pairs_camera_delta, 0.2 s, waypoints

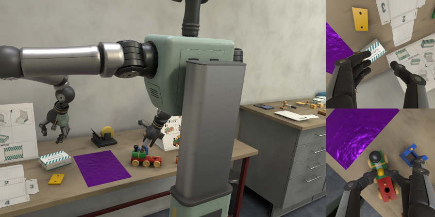R -103 211 1330, -47 82 33, 23 -25 94, 11, tips 0 -15 144, 23 84 143, 0 14 146, -23 78 145. L -502 123 1148, -43 78 46, -90 -34 -25, 45, tips 0 32 144, 23 -31 146, 0 -30 146, -23 -30 146. Base. Camera 669, 7 -96 -28

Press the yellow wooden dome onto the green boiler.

R: position x=+0 y=+1 z=+0 grip=-11 thumb thumb_x=+0 thumb_y=+9 thumb_z=-4 index index_x=+0 index_y=+2 index_z=-1 middle middle_x=+0 middle_y=-15 middle_z=-6 ring ring_x=+0 ring_y=+0 ring_z=+0 | L: position x=+0 y=+0 z=+0 grip=+1 thumb thumb_x=+0 thumb_y=+1 thumb_z=+0 index index_x=+0 index_y=+0 index_z=+0 middle middle_x=+0 middle_y=+0 middle_z=+0 ring ring_x=+0 ring_y=+0 ring_z=+0 | base forward=+0 left=+0 turn_left=+0.0
